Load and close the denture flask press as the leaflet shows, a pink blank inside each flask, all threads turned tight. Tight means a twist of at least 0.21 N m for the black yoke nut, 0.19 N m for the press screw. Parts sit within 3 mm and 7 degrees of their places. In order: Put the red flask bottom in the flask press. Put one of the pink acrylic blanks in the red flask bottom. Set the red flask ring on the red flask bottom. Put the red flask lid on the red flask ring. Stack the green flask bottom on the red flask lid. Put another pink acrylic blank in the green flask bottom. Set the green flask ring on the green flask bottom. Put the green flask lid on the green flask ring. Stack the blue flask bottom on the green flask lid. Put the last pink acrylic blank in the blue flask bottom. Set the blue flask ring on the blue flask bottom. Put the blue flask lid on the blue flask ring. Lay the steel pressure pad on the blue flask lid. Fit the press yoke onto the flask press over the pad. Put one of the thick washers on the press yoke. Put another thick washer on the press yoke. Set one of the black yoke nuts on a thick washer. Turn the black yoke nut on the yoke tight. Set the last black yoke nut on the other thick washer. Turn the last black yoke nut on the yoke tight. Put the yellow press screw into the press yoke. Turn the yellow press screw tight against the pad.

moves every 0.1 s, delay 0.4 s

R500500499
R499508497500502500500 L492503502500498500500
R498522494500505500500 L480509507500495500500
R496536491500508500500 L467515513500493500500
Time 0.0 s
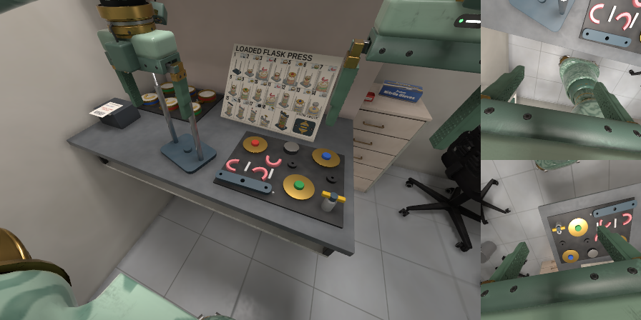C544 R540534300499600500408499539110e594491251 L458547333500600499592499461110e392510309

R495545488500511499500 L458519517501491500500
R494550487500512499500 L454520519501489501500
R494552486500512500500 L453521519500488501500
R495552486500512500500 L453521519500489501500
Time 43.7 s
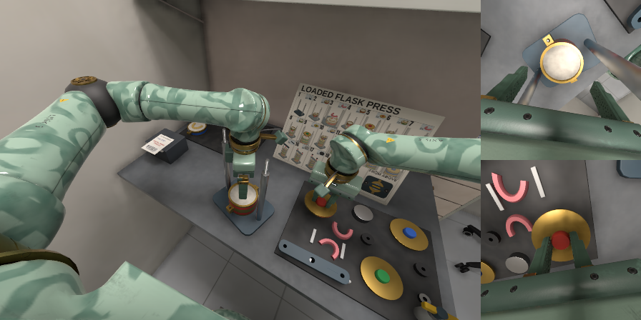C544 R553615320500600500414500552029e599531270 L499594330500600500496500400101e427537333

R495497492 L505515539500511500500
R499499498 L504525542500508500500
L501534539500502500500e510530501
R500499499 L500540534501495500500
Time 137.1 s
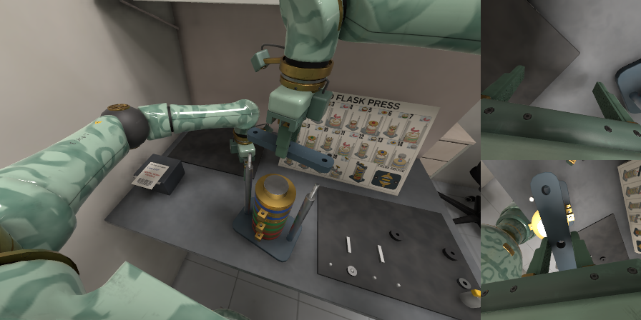C544 R517560316499600499559501581032e577507275 L500621362499600500519500402110e435556332

R500510498
R500512499
R500517499
R500521499
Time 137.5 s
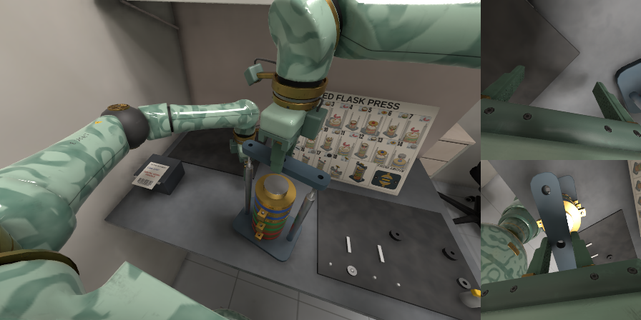C544 R515563311500600499559500580032e578508275 L500621362499600500519500402110e435556332

R500526499
R500526499500500500500
R500520498
hold
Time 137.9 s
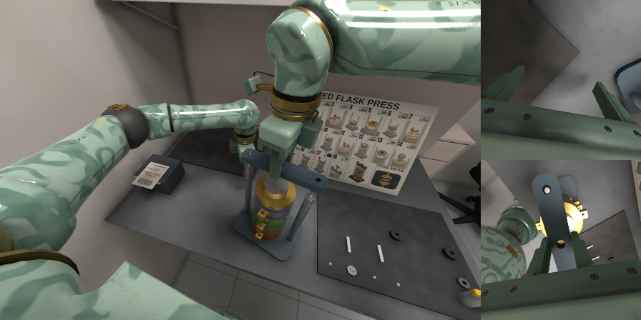C544 R515568312500600500559500580032e579511277 L500621362499600500519500402110e435556333

hold
R500511498
R500507498
R500499499
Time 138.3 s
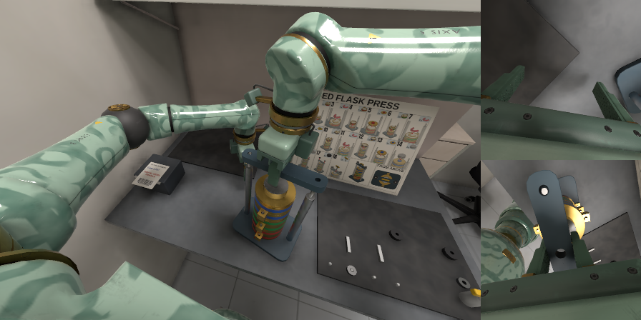C544 R515572312500600500559500580032e579513277 L500621362499600500518500402110e435556332

R500490499
R501481499499500500500
R501472499
R500468500
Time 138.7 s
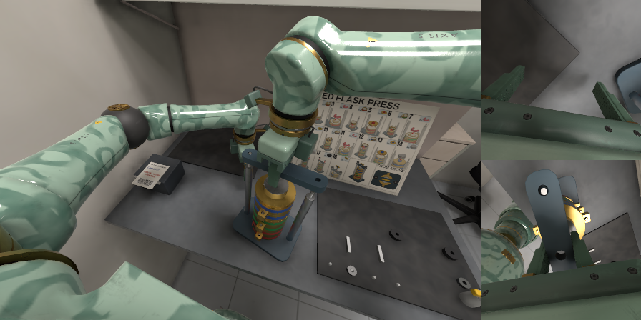C544 R515572312500600500559500580032e579513277 L500621362499600500518500402110e435556332

R501468502
R504474509
R507479516500501501500
R510483522
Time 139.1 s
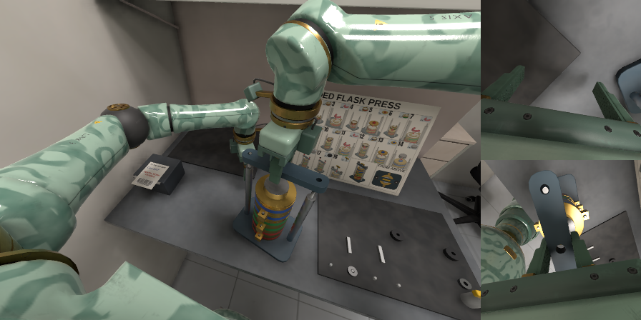C544 R515567311500600499559501581032e578510276 L500621362499600500518500402110e435555332

R509493520500501500478
R504499512
R501500503
hold
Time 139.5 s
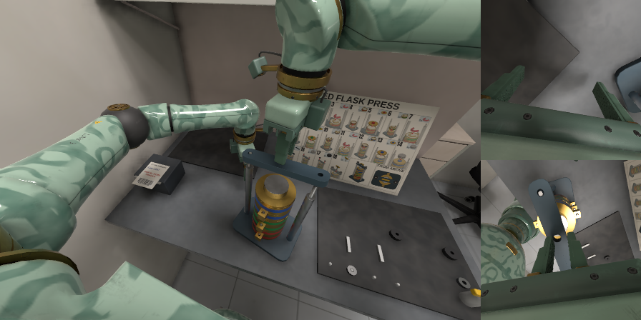C544 R517559317499600499559502581022e577506275 L500621362499600500519500402110e435556332

R500499499500500500540
R498500496499499498540
R496500491498497496540
R494500486498496495500
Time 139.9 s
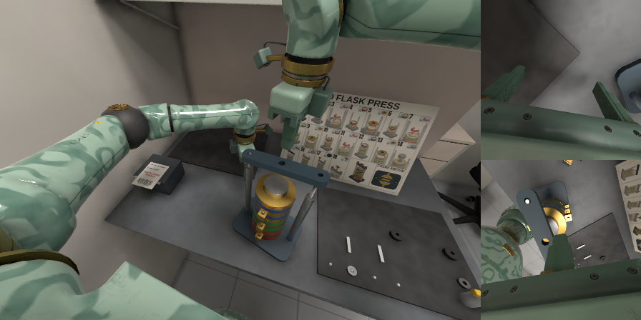C544 R519559320499600499559502580000e576506275 L500621362499600500518500402110e435556332

R493501484497496494500
R494502486497496495500
R496503490498497496500
R498506494
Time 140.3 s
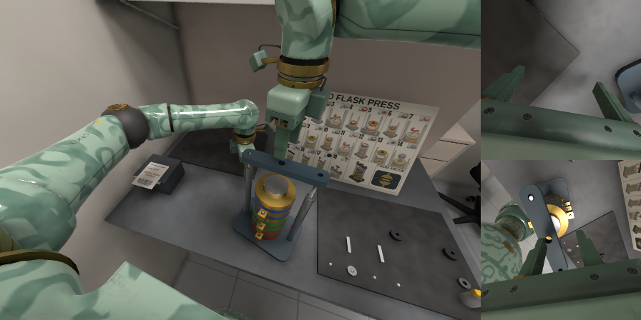C544 R517559317504600497556501583048e574504275 L500621362499600500519500402110e435556332

R500510497
R501512499
R502511499
R501509499
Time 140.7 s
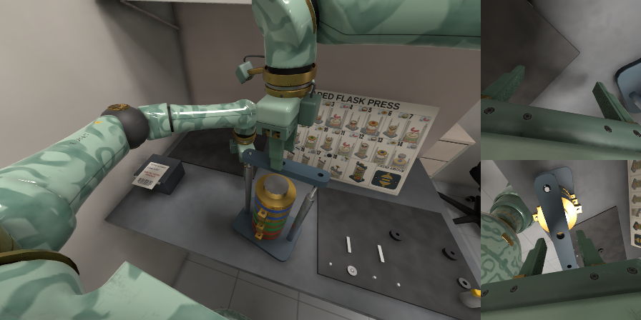C544 R515560313510599494553500585048e571503276 L500621362499600500519500402110e435556332

R501507499
hold
R500501499
R500500499500499500460
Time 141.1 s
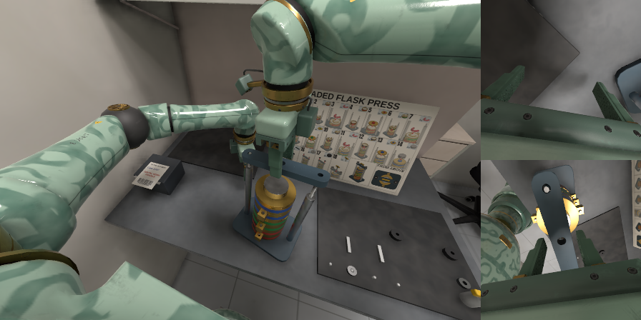C544 R516565312510599494553500585048e572506277 L500621362499600500518500402110e435556332

R500499499500499500460
R500499500500500500460
hold
R499499499
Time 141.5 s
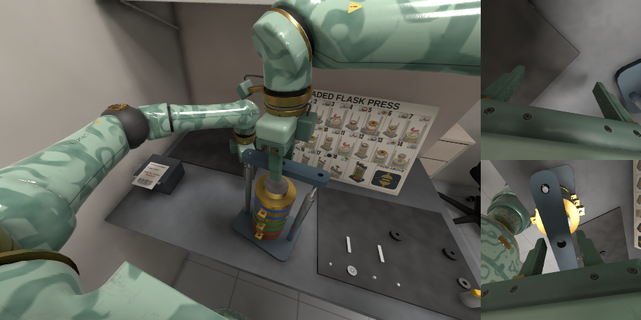C544 R516566312510599494553500585041e572507277 L500621362499600500519500402110e435556332

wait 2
R499499498500502500500
R498499497500503500500
R498499497501505500500
R497499496501505500500
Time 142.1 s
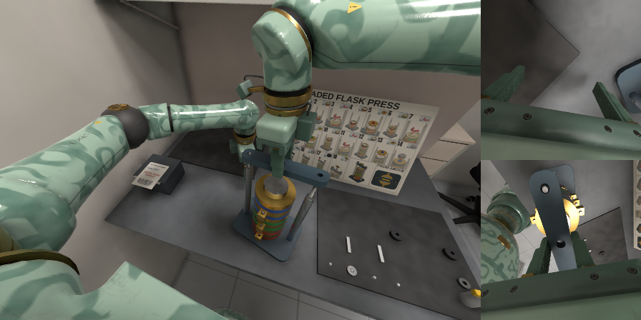C544 R516566312510599494552500585032e572507277 L500621362499600500519500402110e435556332

R497499496501504500500
hold
hold
R499498497500500500500
R499496498500498500500
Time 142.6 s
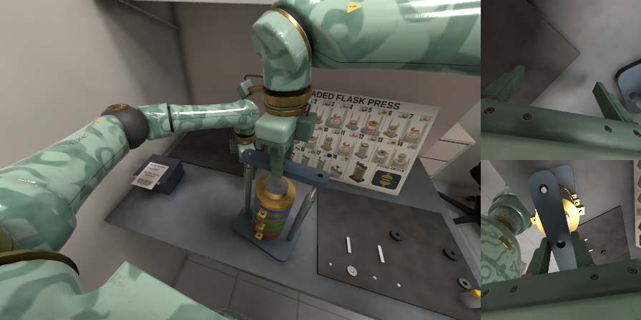C544 R516566312510599493555500584033e572507277 L500621362499600500519500402110e435556332

R499495499
R499494498
R499494498501501500500
R498494497501502500500
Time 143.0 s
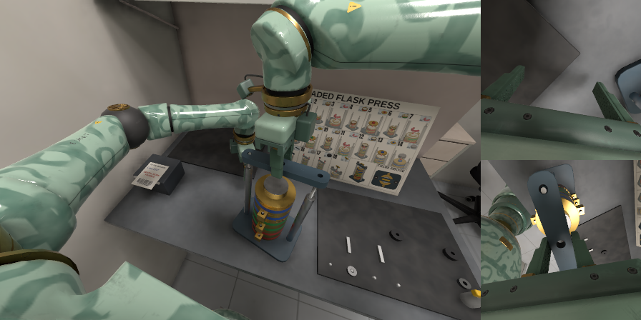C544 R516566312510599493554501584033e572507277 L500621362499600500518500402110e435556332

R498494497501504500500
R498494497501504499500
R498494497
R498495497501503500500
R498495497
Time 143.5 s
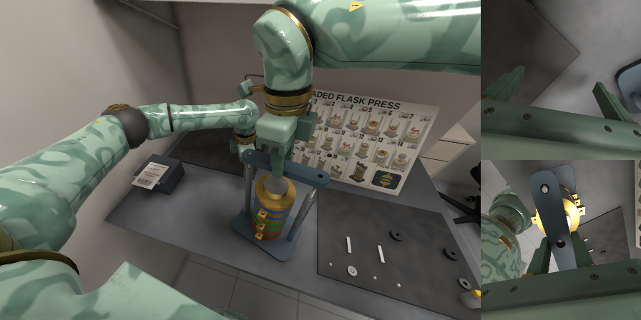C544 R516566312509599493555501584032e572507276 L500621362499600500518500402110e435556332

hold
hold
R498495497501502499500
R498495497501503499500
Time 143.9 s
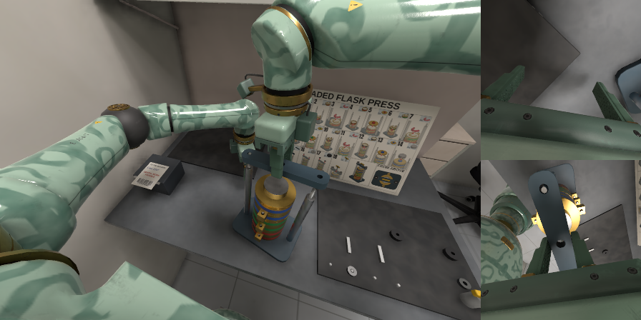C544 R515566312509599493556501583033e572507276 L500621362499600500519500402110e435556332

R499495498
R500497499500502500500
R500498499
hold
hold
